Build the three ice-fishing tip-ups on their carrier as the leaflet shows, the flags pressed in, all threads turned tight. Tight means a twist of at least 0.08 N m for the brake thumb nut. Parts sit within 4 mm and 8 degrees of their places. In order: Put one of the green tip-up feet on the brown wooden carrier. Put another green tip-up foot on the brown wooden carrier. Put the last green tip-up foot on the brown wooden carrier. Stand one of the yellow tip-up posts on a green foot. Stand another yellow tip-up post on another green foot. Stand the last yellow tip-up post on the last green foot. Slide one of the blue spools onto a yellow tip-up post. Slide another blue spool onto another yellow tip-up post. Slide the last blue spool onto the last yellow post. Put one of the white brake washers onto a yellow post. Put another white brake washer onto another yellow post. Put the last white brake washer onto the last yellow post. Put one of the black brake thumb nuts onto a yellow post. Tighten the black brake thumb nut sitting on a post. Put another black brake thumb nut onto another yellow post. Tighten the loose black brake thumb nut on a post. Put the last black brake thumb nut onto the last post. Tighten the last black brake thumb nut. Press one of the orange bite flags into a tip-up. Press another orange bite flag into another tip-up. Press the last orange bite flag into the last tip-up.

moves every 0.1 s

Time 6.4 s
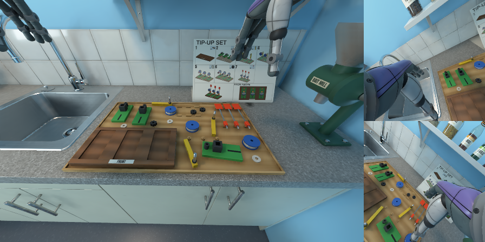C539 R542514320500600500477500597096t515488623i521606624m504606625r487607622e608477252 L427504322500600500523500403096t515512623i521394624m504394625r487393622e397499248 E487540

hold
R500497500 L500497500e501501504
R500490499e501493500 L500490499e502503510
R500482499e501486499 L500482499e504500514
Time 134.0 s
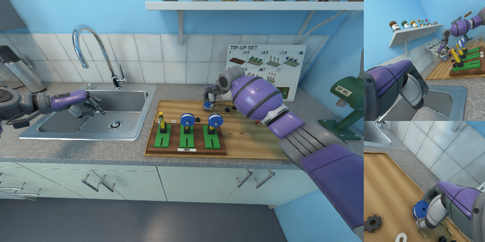C544 R540593381503600503476497597044t515516624i524575625m506575625r490540561e580557291 L425575343542587527436549441000t521456580i517452625m506457574r490460566e382547245 E502544

R489453483514488489500i499491499r500501497
R484455476515487487500e520491494
R478463469516488487500
R473469465516488488500r500501498
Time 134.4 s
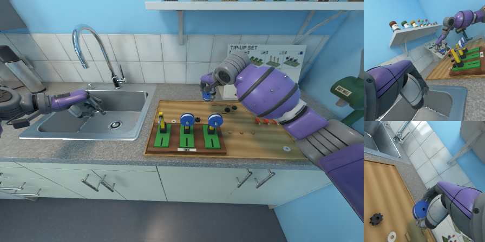C544 R534571372519593530456481588044t515516624i524576625m506575625r490541557e588554289 L425575343542587527436549441000t521456580i517452625m506457574r490460566e382547245 E502544

R469476461516487488500
R466481459516487487500
R464486459516487487500
R463489459516487487500
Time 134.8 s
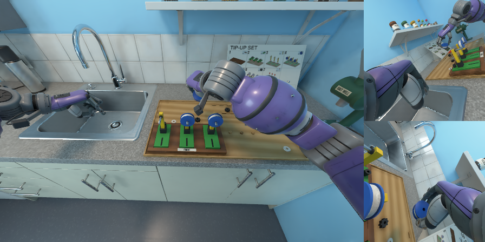C544 R520562356527578556436471571044t515516624i524575625m506575625r490542556e589555287 L425575343542587527436549441000t521456580i517452625m506457574r490460566e382547245 E502544

R463492460516487488500e491502504
R463495460516487488500e487502506
R463498458517487487500e483505506
R464502457517487487500e480508506
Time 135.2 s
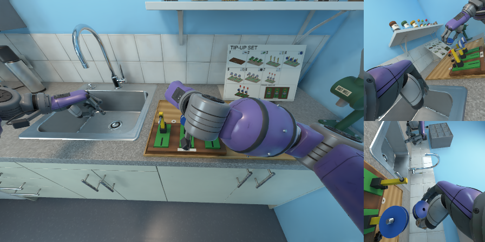C544 R504559340527556578418470549044t515516624i524575625m506575625r490542556e584557289 L425575343542587527436549441000t521456580i517452625m506457574r490460566e382547245 E502544

R466506456517487488500e480510504
R470511457517488488500e481512502
R474517457517488488500e483513499
R479522460517489488500e487514497
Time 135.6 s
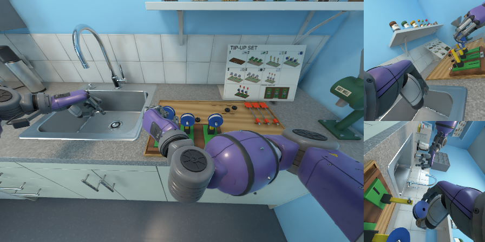C544 R491562321519529594406476526044t515516624i524575625m506575625r490542556e576562290 L425575343542587527436549441000t521456580i517452625m506457574r490460566e382547245 E502544

R485522470514490490500e493513496
R489521482511492492500e498509496
R494519499510493493500e506501498
R497515512509494494500e512493499
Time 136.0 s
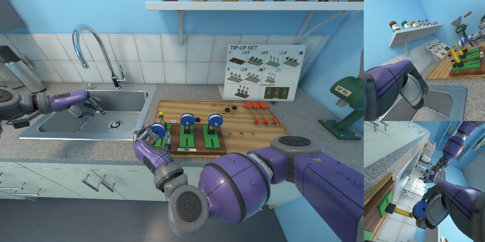C544 R485570313509509599402485510044t515516624i524575625m506575625r490542556e575566289 L425575343542587527436549441000t521456580i517452625m506457574r490460566e382547245 E502544

R500510518507495494500e513490501
R501505517506496495500e511489501
R500503510e507494501
R500500504501499500500e503497501
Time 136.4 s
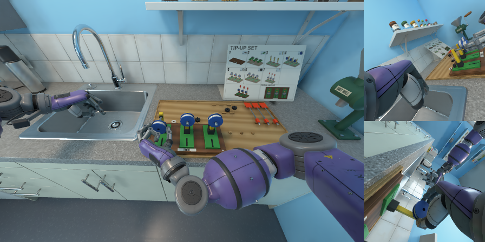C544 R485573320503500600400492503044t515516624i524575625m506575625r490542556e579562289 L425575343542587527436549441000t521456580i517452625m506457574r490460566e382547245 E502544

hold
hold
hold
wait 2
R499499501
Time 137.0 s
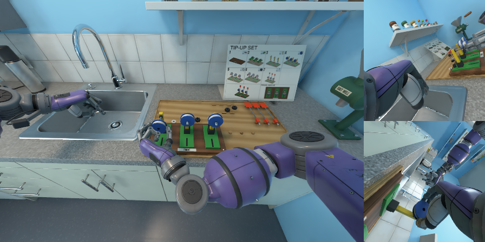C544 R485573320503500600400491503044t515516624i524575625m506575625r490542556e579562289 L425575343542587527436549441000t521456580i517452625m506457574r490460566e382547245 E502544

R499498502
R500498503500499500500
R500499504
R500500505
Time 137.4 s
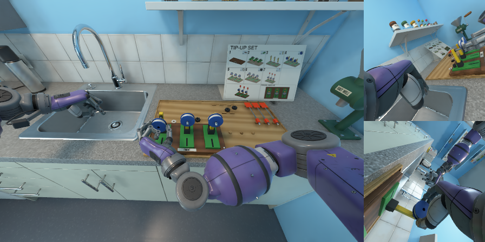C544 R485572321502500600400491502044t515516624i524575625m506575625r490542556e580561290 L425575343542587527436549441000t521456580i517452625m506457574r490460566e382547245 E502544

R500501507
R501501510
R501500512
R500500513
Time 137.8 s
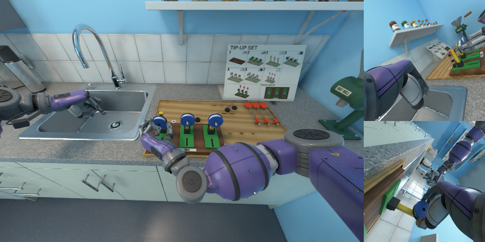C544 R485572325502500600400491502044t515516624i524575625m506575625r490542556e580560290 L425575343542587527436549441000t521456580i517452625m506457574r490460566e382547245 E502544

R500500513
R500500510
R501500506
hold
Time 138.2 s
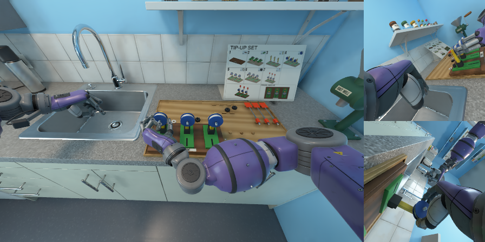C544 R485573329502500600400491502044t515516624i524575625m506575625r490542556e581559290 L425575343542587527436549441000t521456580i517452625m506457574r490460566e382547245 E502544

R500500500
hold
hold
hold
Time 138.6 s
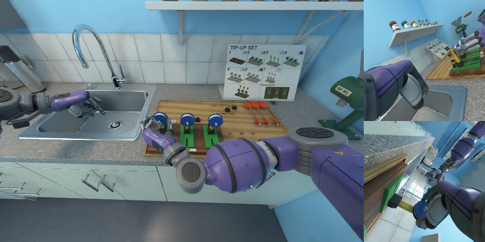C544 R485573329502500600400491502044t515516624i524575625m506575625r490542556e581559290 L425575343542587527436549441000t521456580i517452625m506457574r490460566e382547245 E502544

Rt500509499i500496499m500496499
Rt500499500i500499500m500499500
Ri500501500m500501500
Rt500499500i500502500m500502500
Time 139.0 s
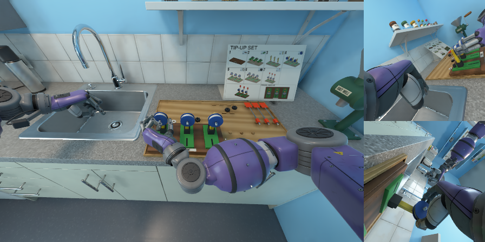C544 R485573329502500600400491502047t515514624i524576625m506576625r490542556e581559290 L425575343542587527436549441000t521456580i517452625m506457574r490460566e382547245 E502544

Rt500499500i500503500m500503500
Rt500498500i500503500m500503500
Rt500493500i500508500m500508500r500499504
R500500498t500495500r500499505
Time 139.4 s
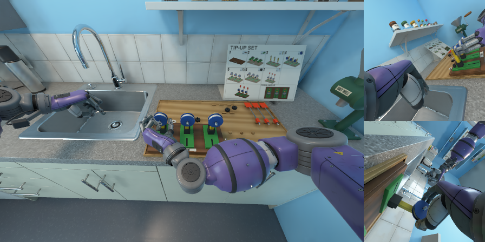C544 R485573329502500600400491502055t515511624i524581625m506581625r490542557e581559290 L425575343542587527436549441000t521456580i517452625m506457574r490460566e382547245 E502544

R500500489r500499505e498500501
R500500479r500499506
R499500474r500499505
R499500476
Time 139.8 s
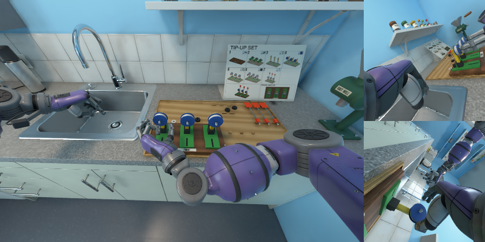C544 R485572322502500600400491502063t515508624i524586625m506585625r490540564e580561289 L425575343542587527436549441000t521456580i517452625m506457574r490460566e382547245 E502544

R500500485
R500500495r500500501
hold
hold
Rt500499500i499501500m500499500
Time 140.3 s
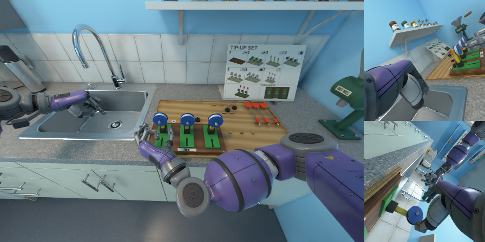C544 R485572318502500600400491502063t514508624i524586625m506586625r490540566e579563289 L425575343542587527436549441000t521456580i517452625m506457574r490460566e382547245 E502544

Rt501495501i498506501m499490498
Rt501488500i495513500m499467479
Rt500484499i493516498m500462461
Rt500486498i494512497m500474459
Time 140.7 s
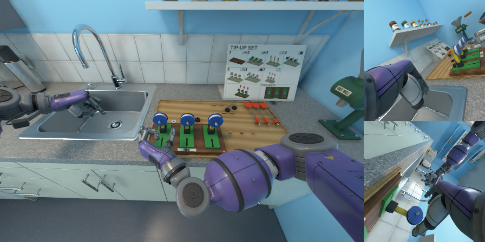C544 R485572318502500600400491502064t515496624i519599625m505553603r490540566e579563289 L425575343542587527436549441000t521456580i517452625m506457574r490460566e382547245 E502544

Ri496507498
Rm501497490
Rm500499494
Rm500500496
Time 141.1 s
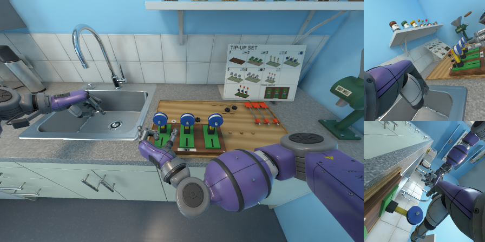C544 R485572318502500600400491502071t515488623i515606623m506543576r490540566e579563289 L425575343542587527436549441000t521456580i517452625m506457574r490460566e382547245 E502544

hold
hold
R506492504495501500500t500510502i500489502
R514483509489503501500t500515501i500484501e512479505
R522474515483504502500t500515498i500484496
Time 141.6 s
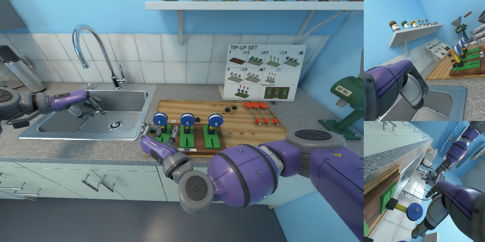C544 R488569320504508600401491505057t515497624i515595625m506543575r490540566e582559290 L425575343542587527436549441000t521456580i517452625m506457574r490460566e382547245 E502544

R528471520479504503500t500511493i500487489
R533472524477504503500t500511485i501488484
R536478528477504503500t501510486i501490488
R536489530476504504500t501511490i501491494e536462484
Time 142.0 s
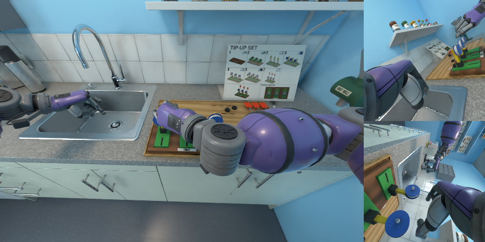C544 R501559330509539592401490514032t516513611i516577609m506543575r490540566e595542288 L425575343542587527436549441000t521456580i517452625m506457574r490460566e382547245 E502544

R537499533476504504500t500505496i500497499e532468481
R536509534475503504500i500497500
R534517533475502504500t500500499
R534523533475503504500t501503499i501496499m500500498r500500499
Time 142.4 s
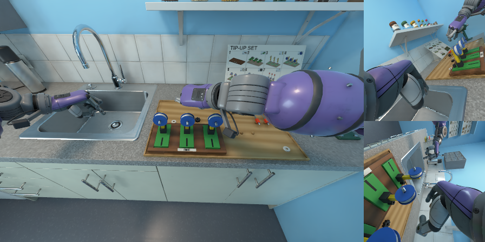C544 R517564343510569571403491522024t516519607i517572608m506543575r490540566e606531281 L425575343542587527436549441000t521456580i517452625m506457574r490460566e382547245 E502544

R532525531476502504500t500502500i500499500m500500499r500501500
R531527530476502504500t500501500i500498500
R530529529476502504500t500504499i500496498m500500499r500500498
R528533527476501504500t500501500i500500499m500500501r500499500
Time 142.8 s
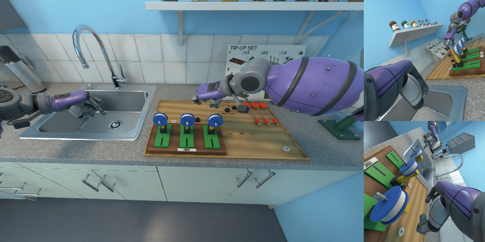C544 R530576356507590542404494528020t516521606i517569607m506543573r490541565e606529281 L425575343542587527436549441000t521456580i517452625m506457574r490460566e382547245 E502544

R525536524476500504500i500503500
R521539521477500504500r500500501
R516539516479500503500t501500500
R510532509484500502500
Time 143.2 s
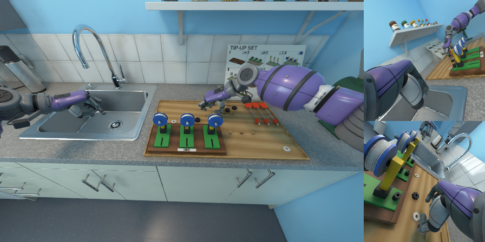C544 R539592363501600510404498529021t516522606i517572607m506543574r490540566e595538289 L425575343542587527436549441000t521456580i517452625m506457574r490460566e382547245 E502544

R505522505490500501500
R502511502495501500500
hold
hold
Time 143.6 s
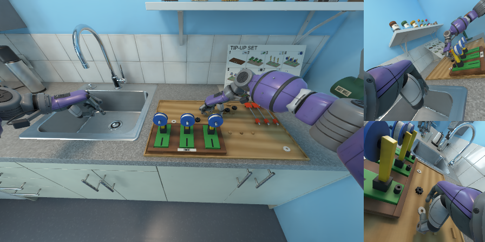C544 R540598364500600499405500530020t517522606i517572607m506543574r490540566e589541292 L425575343542587527436549441000t521456580i517452625m506457574r490460566e382547245 E502544

hold
hold
hold
R501505503
R501509504501500500500
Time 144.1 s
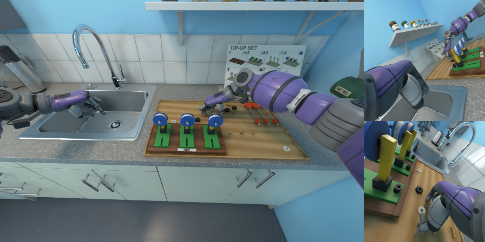C544 R541599365500600500405500530020t517522606i517572607m506543574r490540566e588542292 L425575343542587527436549441000t521456580i517452625m506457574r490460566e382547245 E502544

R500511503
R501510501
R501506500
R500502500
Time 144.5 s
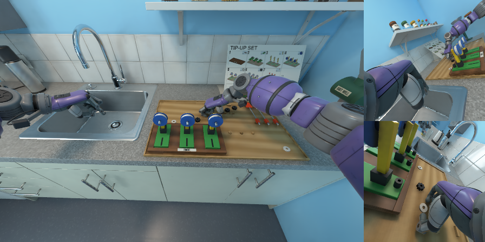C544 R541603365500600500405500530020t517522606i517572607m506543574r490540566e587544292 L425575343542587527436549441000t521456580i517452625m506457574r490460566e382547245 E502544

hold
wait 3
R500501500t500503500i500498500
Rt500505500i500496500
Ri500496501
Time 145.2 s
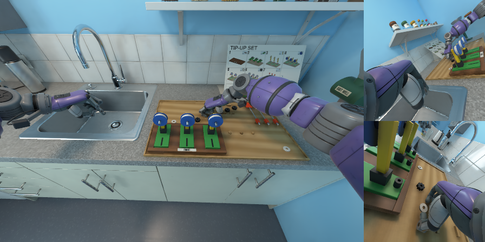C544 R541603365500600500405500530016t517526606i517569607m506543574r490540566e587544292 L425575343542587527436549441000t521456580i517452625m506457574r490460566e382547245 E502544

Ri500496501
Ri500495500
Rt500501500
Rt501502500i501495500
